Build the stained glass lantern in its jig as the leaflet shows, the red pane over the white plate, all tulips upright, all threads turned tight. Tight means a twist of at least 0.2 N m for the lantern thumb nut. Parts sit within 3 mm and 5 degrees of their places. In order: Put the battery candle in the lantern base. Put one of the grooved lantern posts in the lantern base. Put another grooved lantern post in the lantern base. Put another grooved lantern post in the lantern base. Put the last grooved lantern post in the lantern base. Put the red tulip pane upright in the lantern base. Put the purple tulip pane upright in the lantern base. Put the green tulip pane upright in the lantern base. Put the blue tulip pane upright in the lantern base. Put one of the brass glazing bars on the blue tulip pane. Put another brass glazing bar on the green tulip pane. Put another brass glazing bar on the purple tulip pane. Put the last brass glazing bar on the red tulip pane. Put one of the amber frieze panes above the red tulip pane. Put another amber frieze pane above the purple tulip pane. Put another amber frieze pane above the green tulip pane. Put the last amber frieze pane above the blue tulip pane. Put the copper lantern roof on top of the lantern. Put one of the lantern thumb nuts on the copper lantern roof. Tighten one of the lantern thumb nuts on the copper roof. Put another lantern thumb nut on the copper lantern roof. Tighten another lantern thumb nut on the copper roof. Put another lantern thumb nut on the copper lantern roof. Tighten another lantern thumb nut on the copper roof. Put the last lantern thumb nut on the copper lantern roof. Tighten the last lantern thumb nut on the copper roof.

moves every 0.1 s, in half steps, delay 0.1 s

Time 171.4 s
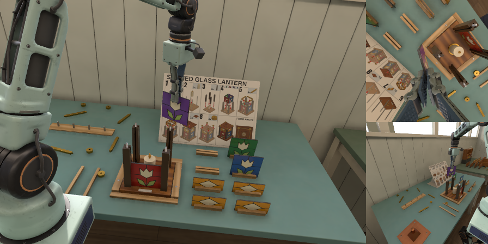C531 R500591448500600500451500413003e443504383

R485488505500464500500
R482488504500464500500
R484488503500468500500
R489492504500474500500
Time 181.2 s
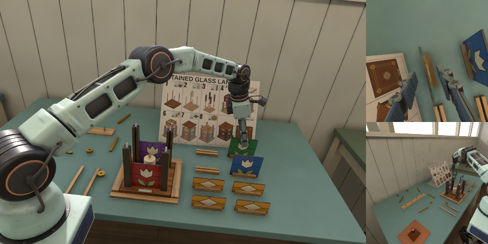C531 R570640464527596501493503400042e483553411

hold
R500500500500500500460
R500498500500500500460
R500498500500500500460
R500500500500500500466
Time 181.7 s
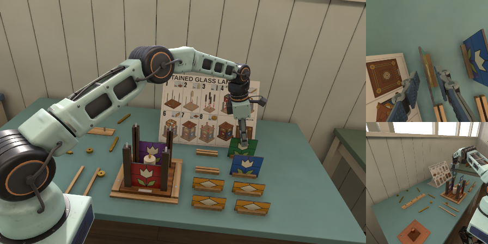C531 R570640464527596501493503400028e483553411

hold
hold
hold
hold
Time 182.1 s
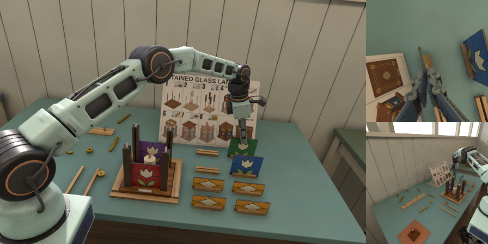C531 R570640464527596501493503400003e483553411

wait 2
R500492500
R500480500
R499460498500502500500
R495446498
R485434494501506502500
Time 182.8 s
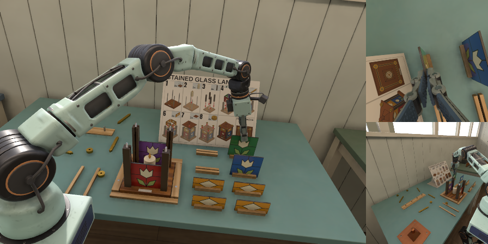C531 R570636464527596501493503400003e483551410

R473430490501514502500
R456434483501522504500
R440440480502526506500
R431448477502532506500
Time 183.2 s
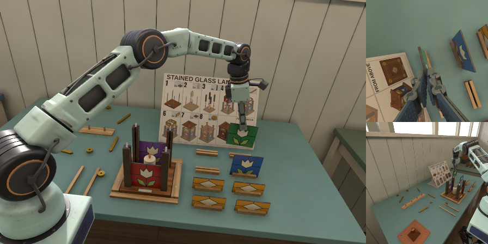C531 R564622462526597500483504402003e478541408

R426450475500536506500e445446494
R425452473501536508500e447452493
R423452474501538508500
R425452473500536506500
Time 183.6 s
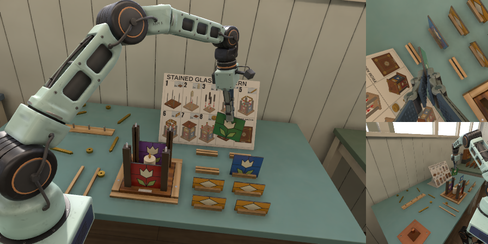C531 R548610456521598495458505409003e465528405

R423452474498536505500
R425452473498536505500
R424452476498538505500
R423452474498538505500
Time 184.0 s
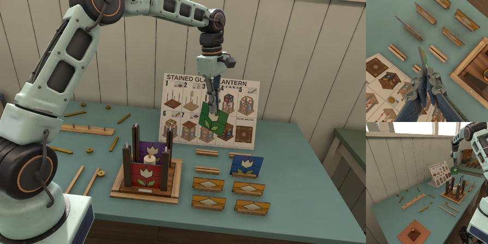C531 R532600450516598490435503424003e454518401

R423452474498536505500
R425454473495536504500
R425460473494538502500
R424470476494538502500
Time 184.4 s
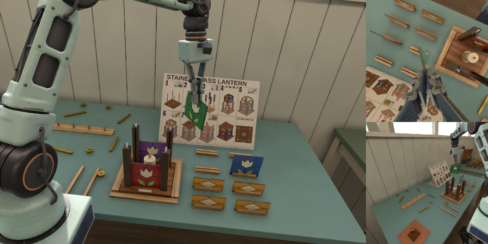C531 R515589444510598485416500445003e444510395

R424480476494536502500
R425490473494536502500
R423498474494538502500
R426506475494536502500
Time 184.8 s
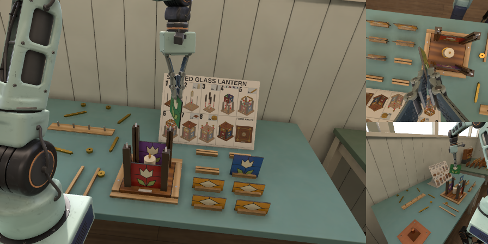C531 R498584439505598480404499471003e436505387

R426510477494536500500
R435510478494532500500
R447508482494524500500
R464506487496518501500
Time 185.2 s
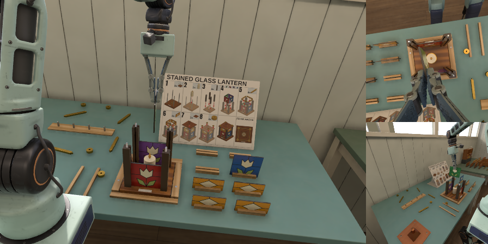C531 R483586433500597475400499497003e431502381

R477504493498512501500
R490502497
R497500499
hold
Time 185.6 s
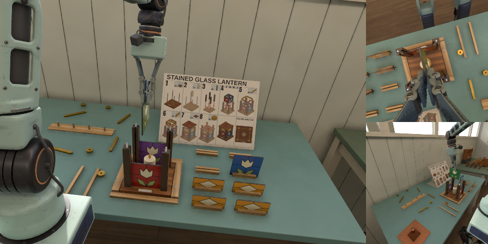C531 R477587431498596473400499506003e430501379

hold
R490500497
R479502495498500501500
R464502489497500499500
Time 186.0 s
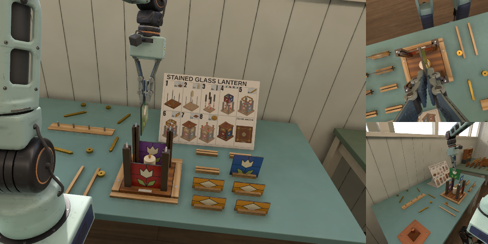C531 R476587431497596473400499506003e430501378

R454506484
R459512485498502501500
R473518490498502501500
R487522498
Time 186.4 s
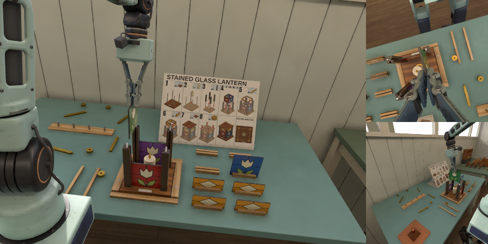C531 R467589428498596472400500507003e428499373

R496522499
R500518500
R500510500
R500504500
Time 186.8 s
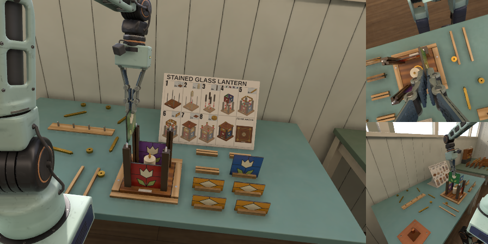C531 R466594428498596471400500507003e428499374

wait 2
R500500500
R500502500
R500504500
R500506500
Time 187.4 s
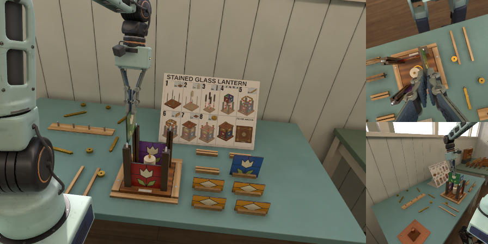C531 R466594428498596471400500507003e428499374

R500506500
hold
hold
R500500500
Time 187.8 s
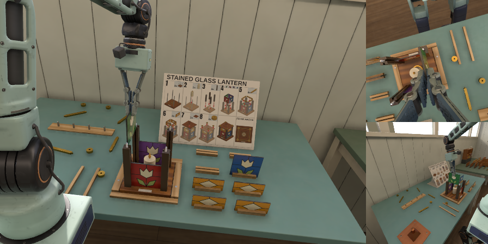C531 R466596428498596471400500507003e428500375

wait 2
R500510500e492502507
R500524500
R500546500
R500562500
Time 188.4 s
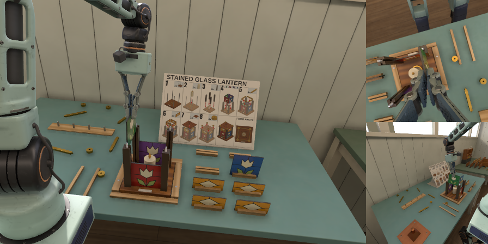C531 R466599428498596471400500507003e427500376

R500572500
R500574500
R502574499
R500576500
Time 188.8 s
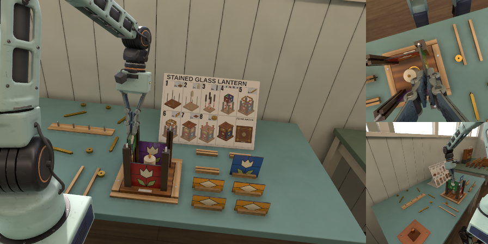C531 R466616428498596471400500507003e427503383

R500570500
R500566500
R500552500
R500534500
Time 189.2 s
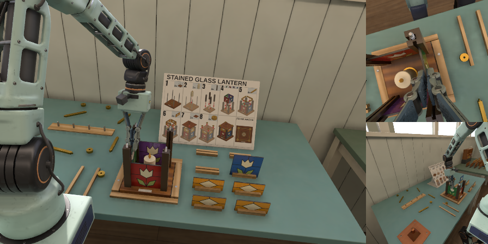C531 R466631427498596471400500507003e427507393

R500518500
R500510500
hold
hold
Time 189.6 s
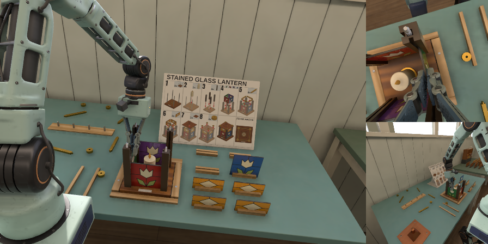C531 R466635427498596472400500507003e428509396

R500504500500500500516
hold
R500502500
hold
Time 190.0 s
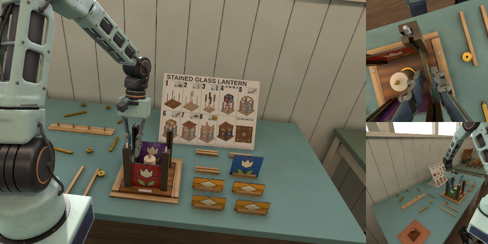C531 R466635427498596472400500507021e428509396

hold
hold
R500490500
R500478500
R500462500
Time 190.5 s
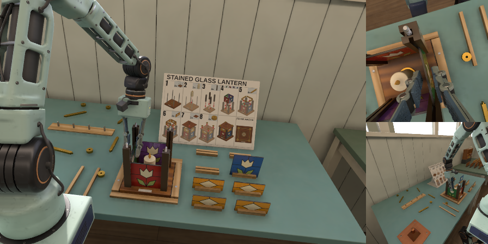C531 R466634427498596472400500507022e428509395

R502448499
R513434500499506498500
R526426502501512496520
R544426504502518495500
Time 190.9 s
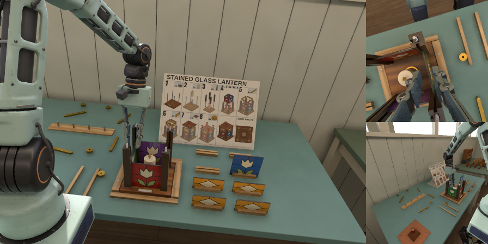C531 R468623427498596472400500509022e428505388

R559432505504524494500
R574442506504530492500
R585452507505534490500e515508518
R585466508505536490500
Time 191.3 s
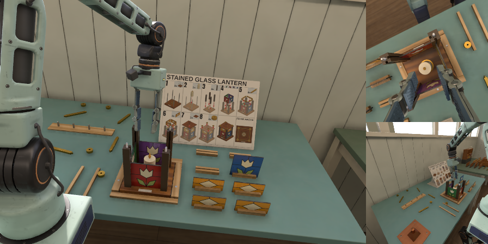C531 R480608429498597475404505526042e430503384

R585476508506536492500
R589486507506538492500
R588494510507538491500
R586504510507536491500
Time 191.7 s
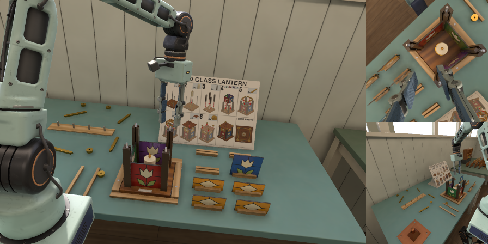C531 R499602430498598480415509552042e435507391

R585514507506536492500
R585522508506536492500
R586528510508536493500
R585534508508536493500
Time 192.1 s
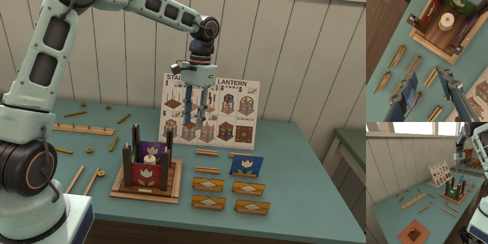C531 R517605432498599484433510574042e445514400

R585538507508536493500
R585540508508538493500
R584538511509536495500e559556524
R584538511507536495500
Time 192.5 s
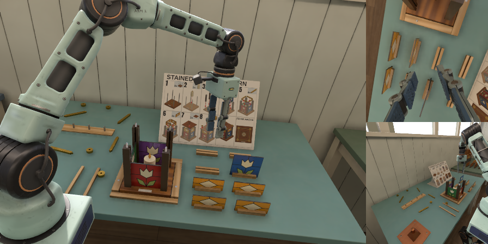C531 R536613434499600490457508590042e459524406

R586538510507538495500
R585538507509536495500
R583536507509536495500
R571532509508530497500
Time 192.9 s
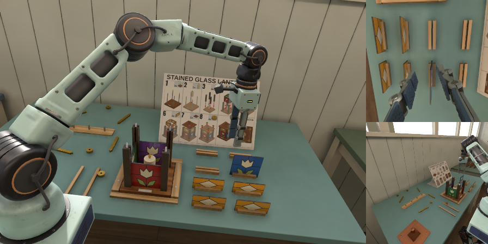C531 R555621436499600495484505599042e474539409

R560528507508524497500
R542518505506518498500
R527510503503512497500
R512504504
